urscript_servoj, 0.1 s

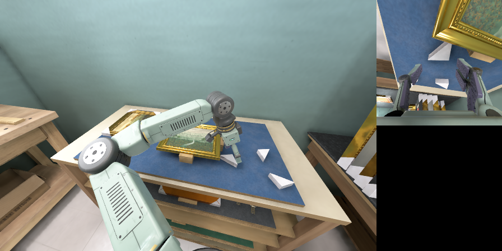R joints -70 96 68 120 69 82 -170, 656 -16 84, 18 -35 -92, 89 46 0, 76. Torso joints 584. Base. Camera 238 31 481, 77 29 -57, 36 -93 0
servoj([-1.2269, 1.6819, 1.1920, 2.0893, 1.2108, 1.4385, -2.9753])
rq_move(93)
set_torso([0.584])
set_base([0.000, 0.000, 0.0000])

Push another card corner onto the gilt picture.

servoj([-1.2228, 1.6683, 1.2168, 2.0993, 1.2322, 1.4229, -2.9705])
